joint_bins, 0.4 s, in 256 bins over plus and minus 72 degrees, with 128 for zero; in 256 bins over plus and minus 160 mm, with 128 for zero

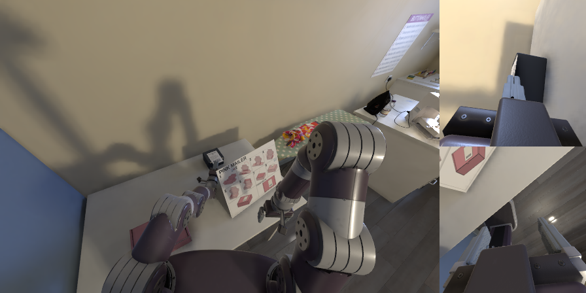R joints 7 20 10 143 1 7 -9, 291 -218 971, 0 0 -100, 0 -100 0, 94. L joints -16 87 44 16 10 -59 -95, 692 37 855, 99 -13 1, 0 -1 -100, 0. Torso joints 766. Base. Camera 25 1 1647, 73 1 -69, 2 -100 0

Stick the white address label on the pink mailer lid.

128 128 128 128 128 128 128 255 130 115 136 133 126 129 129 0 128 128 128 128
